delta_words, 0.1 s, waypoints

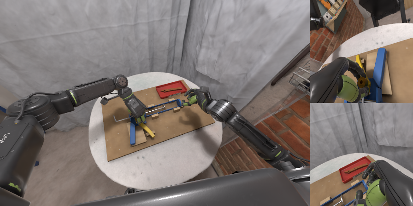R 148 477 399, -68 67 31, 42 1 91, 18, tips 17 24 106, 17 70 108, 6 44 74, -10 40 66, -22 39 59. L -96 562 323, 1 100 1, -74 0 68, 20, tips 15 -29 124, 24 -64 124, 6 -64 125, -10 -43 56, -22 -42 51. Base. Head -9 52. Camera 625, 0 79 61, 100 0 0

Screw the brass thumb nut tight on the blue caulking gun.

R right 1 near 1 tipaway 0 open 1t500500500i499500500m500500499r500500500l500500499 L up 1 near 1 cw 38 tipleft 1 close 14t499485496i499505499m500508497r500500500l500500500 B500500499 E499500
